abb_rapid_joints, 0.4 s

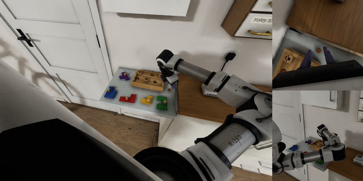R joints 36 99 -89 111 -104 97 112, 750 101 59, 34 -25 -91, -61 -79 0, 38. Torso joints 582. Camera 236 42 521, 56 36 -75, 53 -85 0
MoveAbsJ [36.1,99.0,-88.8,111.1,-104.3,97.2,111.6], vmax, fine, tool0;
g_MoveTo 38.0;
Set_torso [581.8];

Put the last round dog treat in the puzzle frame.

MoveAbsJ [35.8,98.8,-89.0,110.7,-104.2,97.3,111.6], vmax, fine, tool0;
